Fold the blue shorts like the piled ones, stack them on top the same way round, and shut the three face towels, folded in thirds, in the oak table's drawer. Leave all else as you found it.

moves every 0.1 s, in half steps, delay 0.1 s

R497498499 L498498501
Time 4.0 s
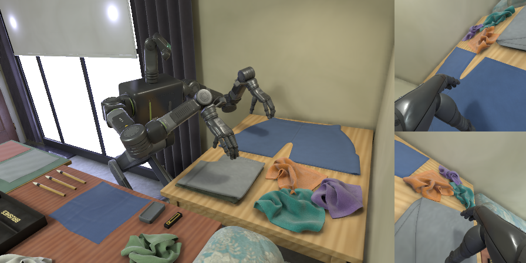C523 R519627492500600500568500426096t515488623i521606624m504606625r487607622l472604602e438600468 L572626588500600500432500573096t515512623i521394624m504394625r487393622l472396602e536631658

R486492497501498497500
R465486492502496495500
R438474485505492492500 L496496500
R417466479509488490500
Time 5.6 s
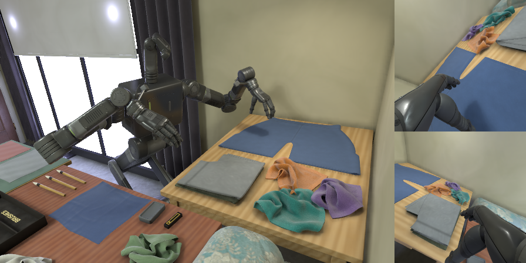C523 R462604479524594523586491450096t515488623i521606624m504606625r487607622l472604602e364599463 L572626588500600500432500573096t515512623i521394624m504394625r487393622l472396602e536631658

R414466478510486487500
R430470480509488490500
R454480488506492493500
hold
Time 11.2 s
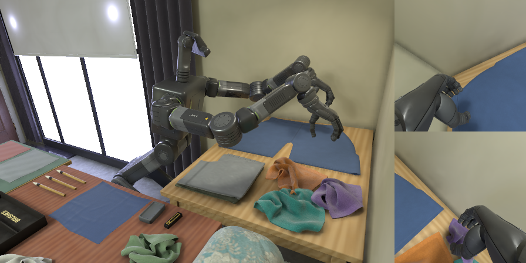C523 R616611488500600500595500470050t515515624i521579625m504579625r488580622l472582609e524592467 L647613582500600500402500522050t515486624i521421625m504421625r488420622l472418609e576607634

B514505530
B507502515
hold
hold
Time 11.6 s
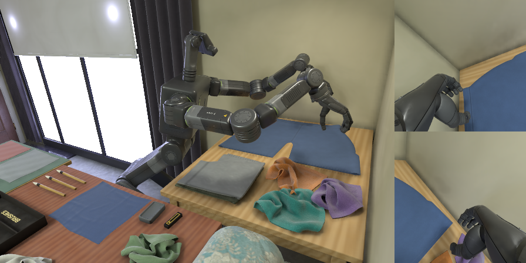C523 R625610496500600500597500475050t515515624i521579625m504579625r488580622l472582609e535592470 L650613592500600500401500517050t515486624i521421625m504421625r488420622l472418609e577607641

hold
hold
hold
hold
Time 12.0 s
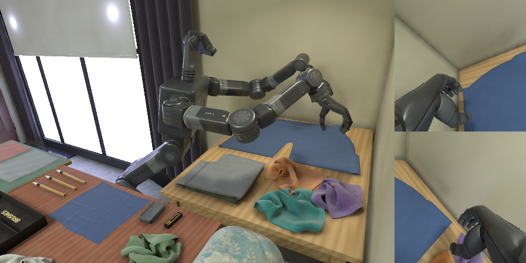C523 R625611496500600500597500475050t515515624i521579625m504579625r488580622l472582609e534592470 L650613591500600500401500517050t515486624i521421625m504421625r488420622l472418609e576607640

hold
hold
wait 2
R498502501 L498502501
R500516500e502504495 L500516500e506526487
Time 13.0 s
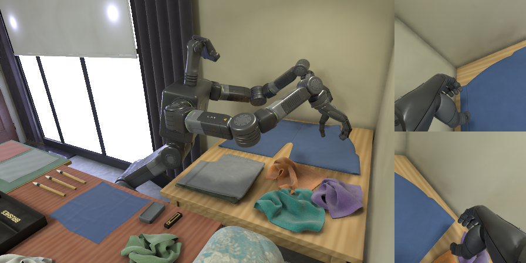C523 R625621495499600500597501475050t515515624i521579625m504579625r488580622l472582609e535597466 L651624591499600500401499517050t515486624i521421625m504421625r488420622l472418609e579621637

R496544501e510542481 L494544502e518576485
R494532502e511538483 L494532500e519568484
R494516502e513532484 L494514500499500498500e524556480
R494500500499500498500e509516490 L494500500e518534480
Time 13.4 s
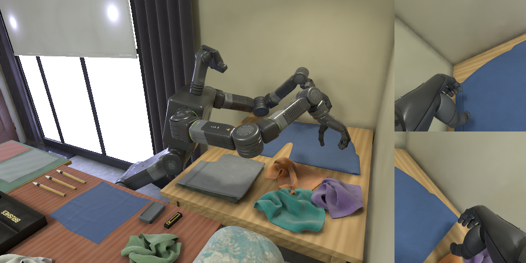C523 R625629496499600500597501475050t515515624i521579625m504579625r488580622l472582609e536603463 L650631591499600500401499517050t515486624i521421625m504421625r488420622l472418609e581632635

R496490500e503502497 L494490502e510512487
hold
hold
R498504501
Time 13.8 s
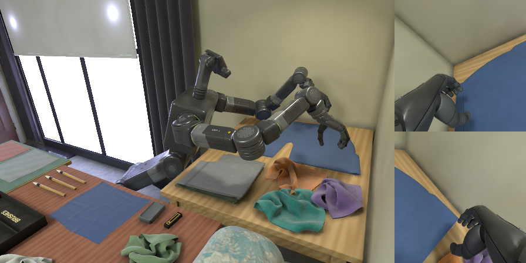C523 R624627496500600500597500475050t515515624i521579625m504579625r488580622l472582609e537604461 L649630591500600500401500517050t515486624i521421625m504421625r488420622l472418609e584636633

hold
Le500494511
Le500482528
L498496501e501470542
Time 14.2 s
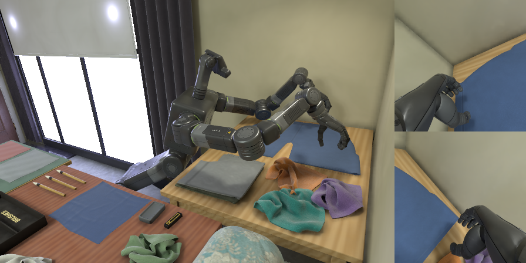C523 R625628496500600500597500475050t515515624i521579625m504579625r488580622l472582609e537604462 L650630591500600500401500517050t515486624i521421625m504421625r488420622l472418609e584635635

Le500466545
Le500464543
Le498462539
hold
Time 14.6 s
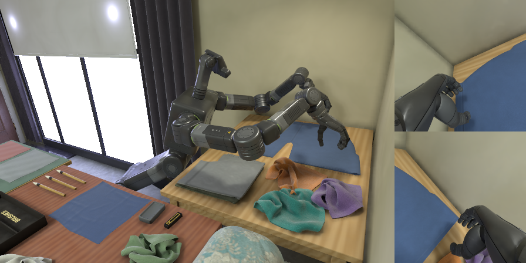C523 R625628496500600500597500475050t515515624i521579625m504579625r488580622l472582609e537604462 L650630591500600500401500517050t515486624i521421625m504421625r488420622l472418609e584628644

hold
L497500499
hold
hold
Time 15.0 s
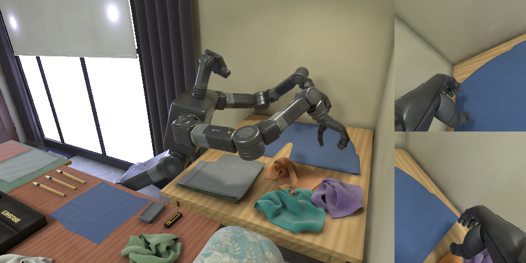C523 R625628496500600500597500475050t515515624i521579625m504579625r488580622l472582609e537604462 L650631591500600500401500517050t515486624i521421625m504421625r488420622l472418609e584627645

hold
R511508500500502500500 L511506500500504500500
R526520501500504500500 L524516501500508500500
R545536500500506500500 L543530500500512500500
R556542500500508500500 L554536500499514498500
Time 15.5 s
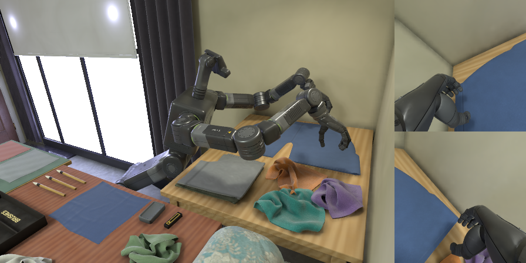C523 R627630496500600500596500474050t515515624i521579625m504579625r488580622l472582609e538605463 L652632591499600500402499519050t515486624i521421625m504421625r488420622l472418609e584627644

R560546500500510500500 L560540500499516498500
R561546502500510500500 L559540503499516498500
R558546501499510498500 L559538503501516497500
R558544501499510498500 L556538502501516497500
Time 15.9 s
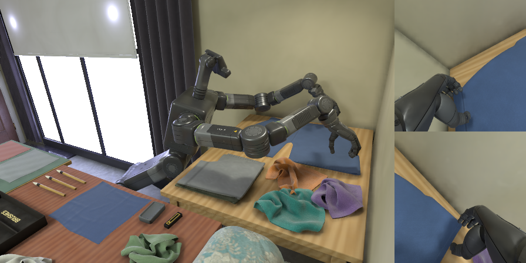C523 R640640496499600500594501467050t515515624i521579625m504579625r488580622l472582609e546608474 L665641591499600500405500530050t515486624i521421625m504421625r488420622l472418609e585627639

R549538500499510498500 L548532501500514500500
R537530501 L536526499500510500500
R519516499499504498500 L519510499
hold
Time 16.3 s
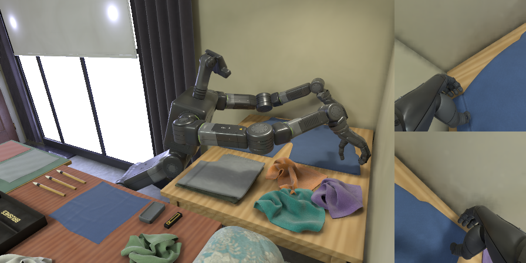C523 R649647496499600500593501462050t515515624i521579625m504579625r488580622l472582609e551610482 L674647592499600500408499538050t515486624i521421625m504421625r488420622l472418609e586625634

hold
L496498500
hold
hold
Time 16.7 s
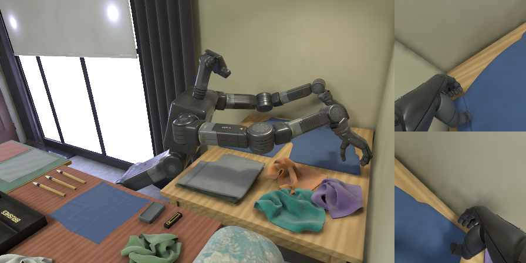C523 R650647496500600500592500462050t515515624i521579625m504579625r488580622l472582609e551610482 L674647591500600500408500538050t515486624i521421625m504421625r488420622l472418609e586625634

R497504499 L498506501499500498500
R497512499 L496512500
R496520500499500498500 L496520500499500498500
R496520500 L496518500
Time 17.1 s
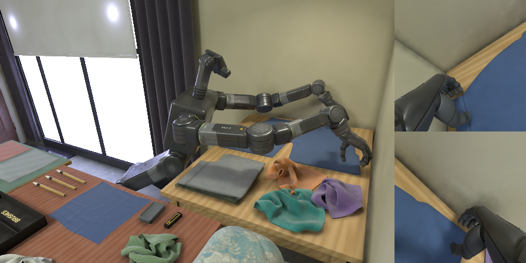C523 R650649496500600500592500462050t515515624i521579625m504579625r488580622l472582609e551611482 L674649592500600500408500538050t515486624i521421625m504421625r488420622l472418609e586626635

R496520500500500496500 L496518501499500496500
R496516500 L496516501e497510510
R496510500 L496510501e498504505
hold
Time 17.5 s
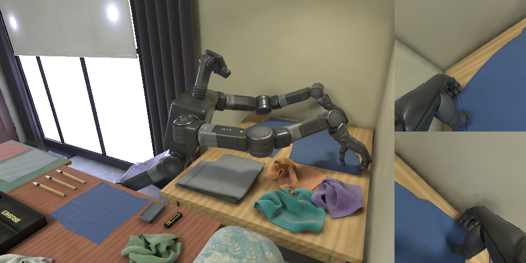C523 R650653496502600500592498462050t515515624i521579625m504579625r488580622l472582609e550613480 L674653592502600499408502538050t515486624i521421625m504421625r488420622l472418609e585630637

hold
hold
hold
L497498499
R497500499t500499500 L497500499
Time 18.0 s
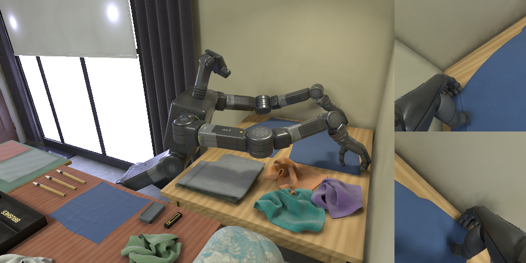C523 R650654496502600500592498462050t515515624i521579625m504579625r488580622l472582609e550614480 L674654592502600499408502538050t515486624i521421625m504421625r488420622l472418609e585629637

R497504499 L497502499
L497504499
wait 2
R496504501t500504500i500498500m500499500r500495500l500495500 L496504500t501496500i500502500m500501500r500505500l500505500
Rt501516498i500492499m500496499r500494500l500494500 L494504500t501484498i500508499m500504499r500506500l500506500
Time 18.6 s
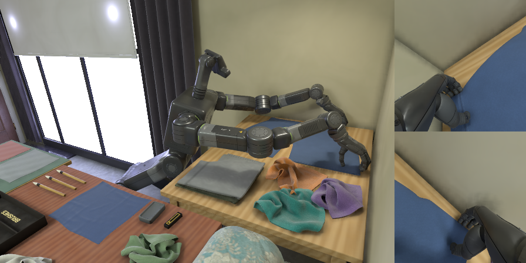C523 R649654496502600500592498462049t515515624i521579625m504579625r488580622l472582609e550614481 L674654592502600499408502538050t515485624i521421625m504421625r488420622l472418609e585629637

R494504500t502530493i500484498m500491498r500494500 Lt503469492i500516497m500509498
R494504500t504543484i499477495m500487497r500496500l500496500 L494504502t505457484i499523495m500513497r500504500l500504500
Ri499480495m500487497r500494500l500494500 Lt504466486i499519495m500513497r500506500l500506500
R494498500t501515495m500490499r500492500l500491500 L493496503t501485494i500512497m500510498r500508500l500508500
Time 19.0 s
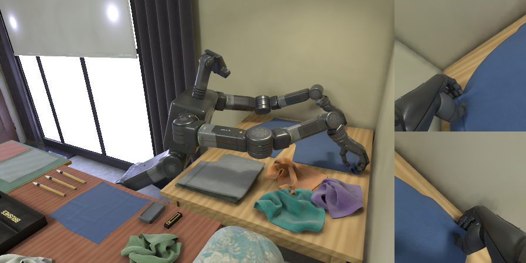C523 R649655496502600500592498462001t517548616i520561623m504568623r488573622l472575609e550614480 L673655592502600499408502538003t518453616i520437623m504432623r488427622l472425609e584631638

R492496501t500503500i500492498r500491500l501491500 Lt500495500i500510498m500506500r500509500l500508500
R492498501t500498502i500494499m500498501r500493500l501493500 L493498503t499501502i500508499m500503501r500507500l501507500
Rt499494504i501495500m500499501r500494500l500495500 Lt499504503i500506499m500502501r500505500l501505500
R494498500t499492504i500496500l500497500 L493500503t499505503i500506499m500502500r500504500l500504500
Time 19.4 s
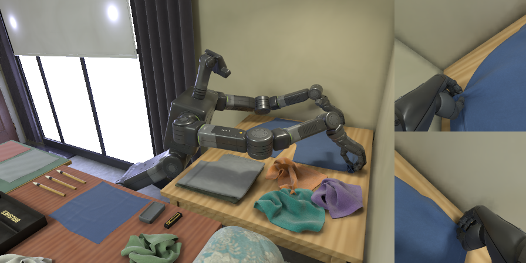C523 R648654496502600500592498462000t517549617i520562624m504562623r488564622l473565609e549614479 L673654592502600499408502538001t518453618i521437624m504436624r488436622l472434609e584631638

R492500501t499494503i500497500m500499501r500497500l500497500 Lt499505503i500504500r500504500l500503500
R492500501t500498502i500497500m500498501r500497500l500497500 L494500500t499501501i500504499m500502500
R494500500t500504499i500496499m500497500 L494500500t500491497i500508498m500504500r500502500l500502500
R494500500t501508497i500494498m500496499l500498500 L492500501t501485494i500510497m500505499r500502500l500502500
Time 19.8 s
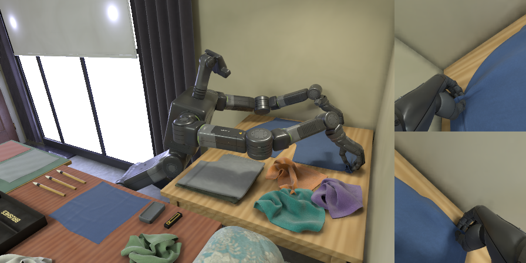C523 R647654497502600500592498462002t516543621i521559624m504561624r488559622l472561609e549614478 L672654593502600499408503538005t516459621i521440624m504438624r488440622l473438609e584631639

R494500502t502517493i500488496m500494498r500498500l500498500 L493500503t503475487i499516494m500508497
R494500502t502520490i499486495m500493498 Lt503473484i499519492m500509496r500502500l500502500
R494500502t503528484i499481492m500491497r500498500l500498500 L494500502t504471483i499521491m501510496r500502500l500502500
R494500500t504529483i499479491m501491496r500498500 L494500502t504471482i499522491m501510496
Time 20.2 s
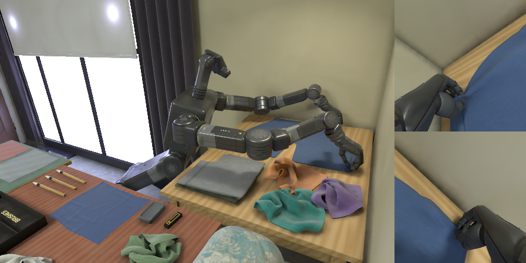C523 R647654497502600500592498462000t517545621i521559625m504557624r488557622l472558609e549614478 L671654593502600499408503538001t517456621i522440624m504441624r488443622l472441609e584632640

R492500501t504530482i499478490m501491496r500498500l500498500 L492500501t503470482r500502500l500502500
Ri497477490r500498500l500498500 Lt502470482m500510496
Rt503528482m500491496r500498500l500498500 L494502500m500511496r500502500l500502500
Ri493479491m500490496r500498500
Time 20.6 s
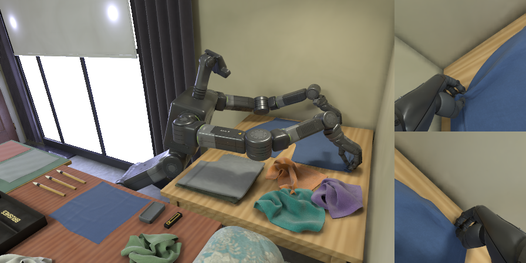C523 R646654497502600500592498462000t518549620i527558624m505556624r488555622l472556609e548614477 L670654593503600499408503538000t518454620i529442624m504441624r488444622l472443609e583632641

Ri493478490l500499500 Lt502471482m500512495r500502499l500502500
Li490520491
Rt505528483i498475489m501490496r500499500l501499500 Lm501512495r500502500
R497502499
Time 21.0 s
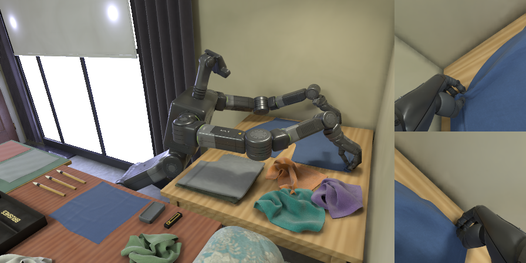C523 R646654497502600500592498462000t517549619i524559625m504555624r488553622l472555609e548614477 L670654593503600499408503538000t518453620i530443624m503442625r488446621l472445609e583632641

Rr500499500l500499500 Lt503471482i489520492
Rt506528482i498474488m502489495r500498500l500498500 Ll500501500
Rt506528482 Li491522490m501513494
Lt504472482i494525488r500501500
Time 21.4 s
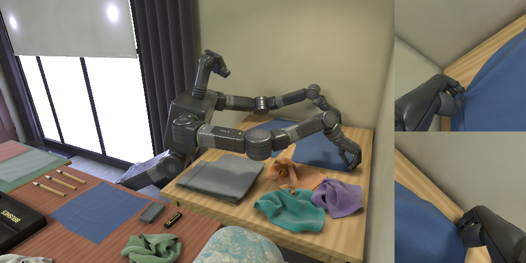C523 R646654497502600500592498462000t515550620i521560626m504555625r488551622l472553609e548614477 L670654593503600499408503538000t516451620i524441626m503442625r488447622l472446609e583632641

hold
hold
R496488500497500499500 L498496501
R492472501499500496500 L496490501500500500500
R485450506498500494500i498473488 L494478502499500498500
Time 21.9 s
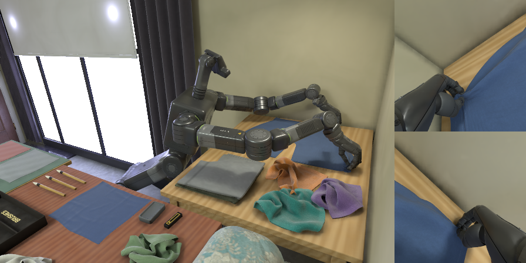C523 R646653498502600499592497462000t515550620i521560626m504556625r488550622l473552609e548614476 L670654593502600499408503538000t516451620i525441626m504442625r488448622l472446609e583632641

R480436510498500494500 L493468503498500494500
R475430514497500493500 L491464504
R471436513497500493500t505529481m500488494 L491470504498500494500
R469444514497500493500 L491478505499500496500
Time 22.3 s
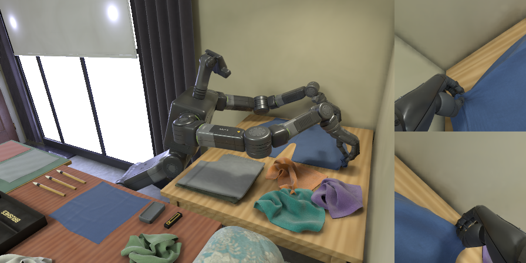C523 R642642499507600497592493462000t516550620i523559626m505556625r488550622l473552609e546608473 L669649594505600498408505538000t516451620i525441626m504442625r488448622l472446609e583631643

R468448517497500493500 L491482504498500494500
R466450518497500493500m502488494 L489486504
R463452521497500493500l500499500 L489486504498500494500
R457456521496500491500 L488488507498500494500
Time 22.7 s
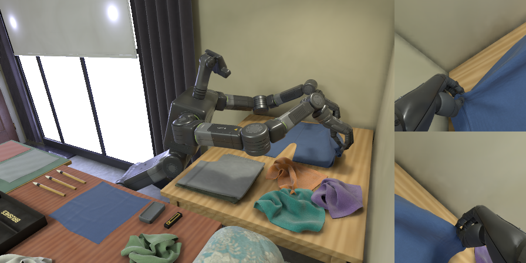C523 R637632503512599495592487462000t516550620i522559626m504555625r488550622l473552609e543604470 L668646595508600496408509538000t516451620i525441626m504442625r488448622l472446609e582632646

R454458524496500491500e491492488 L488490507498500494500
R450460526496500491500 L485490506498500494500
R447460529497500493500 L485490506498500494500
R443464531497500493500 L484492508498500494500
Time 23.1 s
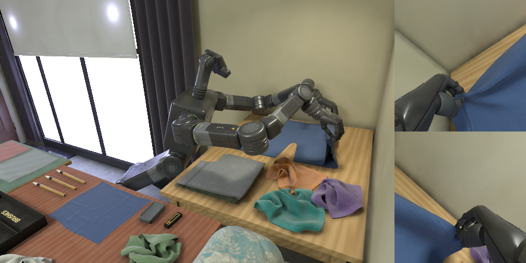C523 R629625507518598493591481462000t516549620i523559626m504555625r488550622l472551609e541603467 L666644596511599495408512538000t516451620i525441626m504442625r488448622l472446609e581633648

R443468531497500493500 L483494507498500494500m501514494
R449476528497500493500 L485496506498500494500
R459482522 L489496504
R475490512499500498500 L493498503499502498500t505471482r500501499l500501500
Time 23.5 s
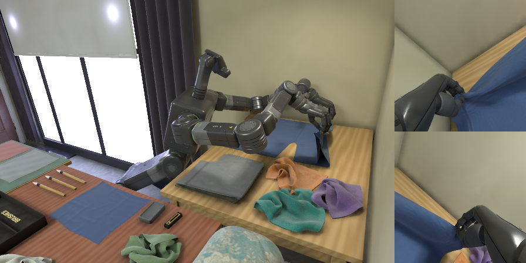C523 R619619513523597490589475463000t516549620i523559626m504555625r488550622l472551609e539600465 L664643597516599494409517537000t516451620i525441626m503442626r488448622l472446609e579636653

L496498501
hold
Li495526488r500501500
Lm501515493
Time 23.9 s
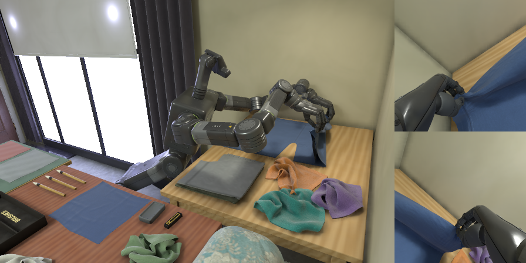C523 R617618514524597490589474463000t516549620i523559626m504555625r488550622l472551609e539599465 L663644597516598493409517538000t516451620i525440626m503441626r488448621l472447609e578636653

hold
hold
Li497527487
hold
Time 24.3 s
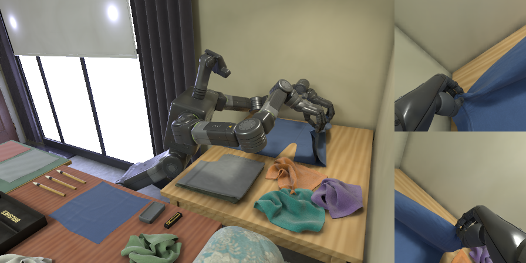C523 R617618514524597490589474463000t516549620i523559626m504555625r488550622l472551609e539599465 L663644597516598493409517538000t515451620i522440626m502442626r487449622l472447609e578636653

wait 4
R497494499 L497494499
R494478500e493480503 L496478500499498498500e498488490
R492458501501500497500e483452505 L496456500e493472481
R492436501500500496500e475428508 L494434500e487456473
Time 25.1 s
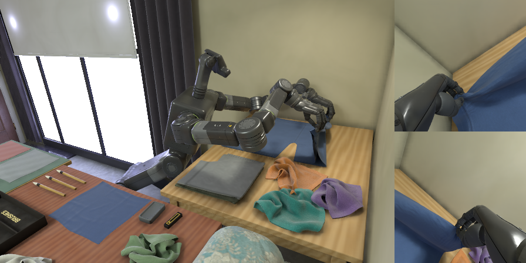C523 R617617514523597490589475463000t516549620i523559626m504555625r488550622l472551609e539598465 L663642597516598493409518538000t515451620i522440626m502442626r487449622l472447609e578636653

R493434498e476424511 L494432500501500497500e487450466
R497442499e479432512 L497444499e488450468
R501456497e484440513 L502456499e487452471
R503464497501500502500e484444513 L502464499501500502500e487454471
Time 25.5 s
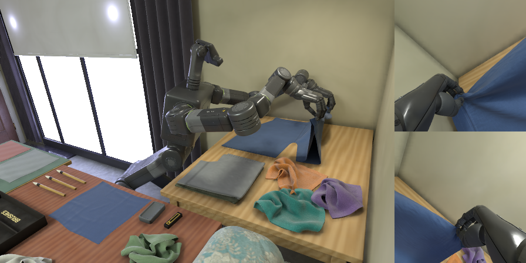C523 R616603515525596490589473463000t516549620i523559626m504555625r488550622l472551609e533581468 L663628597518598493409519538000t515451620i522440626m502442626r487449622l472447609e575624647

R501474497e485450510 L500474500e485458472
R501488497501500502500e490468508 L499490498501500502500e488476475
R500500500 L499502498
hold
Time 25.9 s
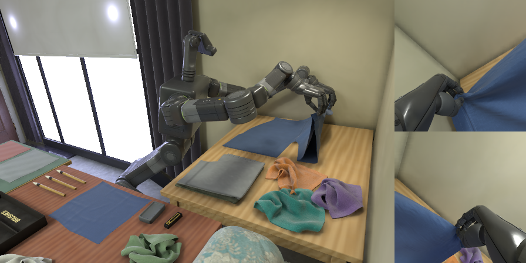C523 R616601515524597491589475463000t516549620i523559626m504555625r488550622l472551609e531574469 L663626597516598493409518538000t515451620i522440626m502442626r487449622l472447609e572619643

hold
hold
hold
R495494498
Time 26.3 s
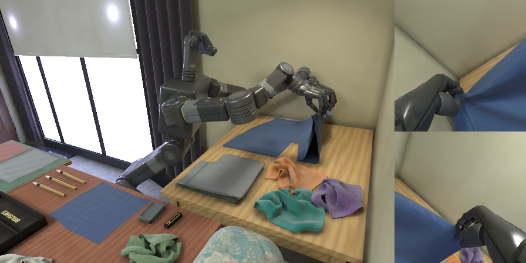C523 R617601515524597491589475463000t516549620i523559626m504555625r488550622l472551609e531574469 L663626597516598493409518538000t515451620i522440626m502442626r487449622l472447609e573619643

hold
hold
hold
hold
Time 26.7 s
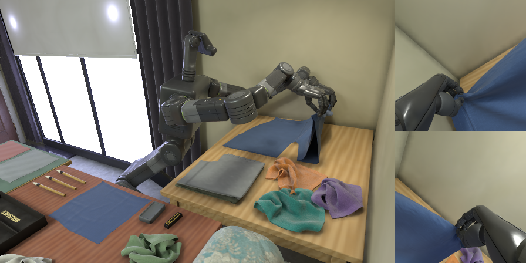C523 R617601514524597491589475463000t516549620i523559626m504555625r488550622l472551609e531574469 L663626597516598493409518538000t515451620i522440626m502442626r487449622l472447609e573619643

hold
hold
hold
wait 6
B498501500
